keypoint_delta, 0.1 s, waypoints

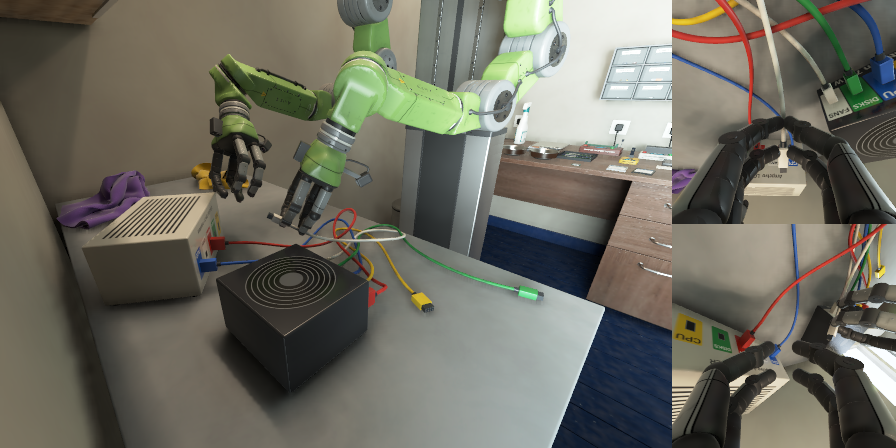R -193 181 564, 10 78 -61, 81 -43 -41, 18, tips 18 -17 147, 18 17 146, -18 17 147, -18 -17 146. L -78 221 499, -47 88 -7, 16 0 -99, 0, tips 19 6 148, 18 -7 148, -18 -11 145, -18 11 145. Base. Camera 325, -1 41 91, 100 2 0

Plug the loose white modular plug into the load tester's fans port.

R499499499495504504503501500t500500500i500501500m500500501r500499501 L500500500500499496499499505t500465474i500546461m500542469r500457468 B505491499
